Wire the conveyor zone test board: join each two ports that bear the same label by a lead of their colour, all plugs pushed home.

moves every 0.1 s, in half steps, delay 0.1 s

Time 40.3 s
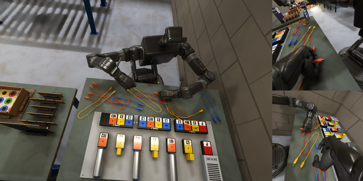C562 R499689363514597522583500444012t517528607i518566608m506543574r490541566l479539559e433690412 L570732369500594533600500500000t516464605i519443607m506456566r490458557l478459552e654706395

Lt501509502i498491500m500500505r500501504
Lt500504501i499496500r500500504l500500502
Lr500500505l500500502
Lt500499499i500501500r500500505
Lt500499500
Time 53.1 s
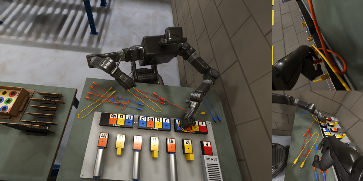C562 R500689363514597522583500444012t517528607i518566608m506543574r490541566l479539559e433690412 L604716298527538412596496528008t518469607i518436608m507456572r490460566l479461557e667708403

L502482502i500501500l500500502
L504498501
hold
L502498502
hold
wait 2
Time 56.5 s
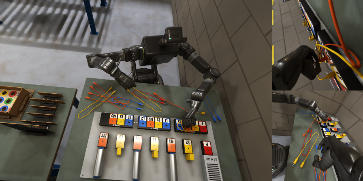C562 R499689363514597522583500444012t517528607i518566608m506543574r490541566l479539559e433690412 L604712297527538412596495528000t517461604i520450607m507456572r490460564l479461558e665704402

Lt503480488i504519486m500500497r500500497
L501502504t504480488i505519485m500500497r500500497l500500498
L503502507t504479487i505520484m500500497r500500497l500500498
L505508505t504478486i505521483m500500497l500500498
L503518505m500500497r500499497l500499498
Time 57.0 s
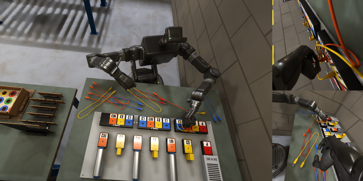C562 R499689363514597522583500444012t517528607i518566608m506543574r490541566l479539559e433690412 L604712297527538412596495528000t517459604i519450607m507456568r490460560l479460554e665704402

L503530505t504479485m500500497l500499498
L503540503i505522482m500500497l500499498
L503546503t505479485r499499498
Lm500499498l500499499
Lr500499499
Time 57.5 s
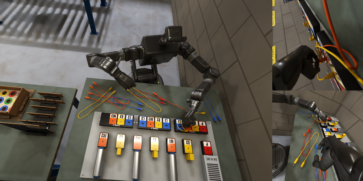C562 R499689364514597522583500444012t517528607i518566608m506543574r490541566l479539559e433690412 L604713298527536411596496527000t514459604i519450607m507456564r490458557l478459551e666705402

L506542499r500498499
hold
Lt509479485
L508538502
L508534502t509480487i505520483
L503518503502498498500t508484490i504517487
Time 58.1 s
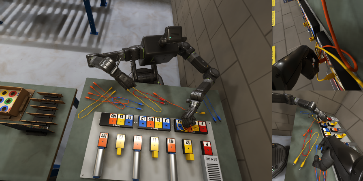C562 R499690364514597522583500444012t517528607i518566608m506543574r490541566l479539559e433690412 L604714297527537411596496527000t512458604i520450607m507455563r490457556l478458551e666706402

L502500502500500500500t507488493i503514490
L502494502t507490495i503512492
L502490502t506492496i502510493
Lt506493497i502509495
L501492504i502508495
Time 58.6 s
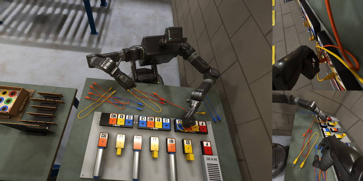C562 R500689363514597522583500444012t517528607i518566608m506543574r490541566l479539559e433690412 L603713297527538411596496527000t513459605i520451607m507455562r490457556l478458551e666705402

Lt505496499i501505497
Lt504498499i501503497m500500501r500500501
Lm500500502r500501502l501501501
Li501504497m500501503r500501502l501501502
Li500504498r500501502
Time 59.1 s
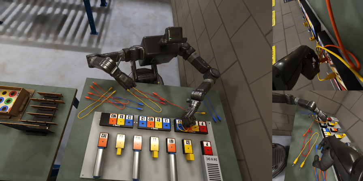C562 R499689363514597522583500444012t517528607i518566608m506543574r490541566l479539559e433690412 L603712297527537411596496527000t512461606i520450608m507455564r490457557l478459551e666705402

Li500504497m500500502l500501502
Lt506496499i501505497
Lt506495498m499500500l500500499
Lt506494498i501505496m500500498r500499499
L501496504i500506496r500499498
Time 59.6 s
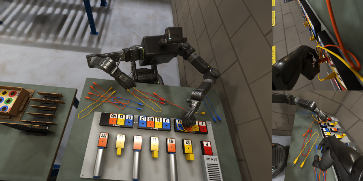C562 R499689363514597522583500444012t517528607i518566608m506543574r490541566l479539559e433690412 L603712297527537411596496527000t513461606i521451608m506456566r490458559l478459553e666705402

Lt506494497i500506495m500499498l500499499
Lr500500498l500499499
L502496502
Lt506495498i501504496r499500500
Lt506501500i500496499m500502503r500500503l501501503
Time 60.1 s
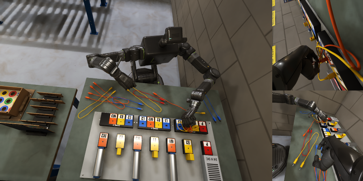C562 R499689363514597522583500444012t517528607i518566608m506543574r490541566l479539559e433690412 L603712297527537411596496527000t512461606i519450608m506455564r490457556l478458551e666705402

L499496504t505509502i498487500m500503506r500502508l501503505
Lt505511502i498484500m500501505r500501506l500502504
L495484522t502510501i498487500m500500504r500501503
L489454549t500505499i499494500m500499506r500500502l500500502
L490430563506496501500t500501499i500499500r500500502e514456511
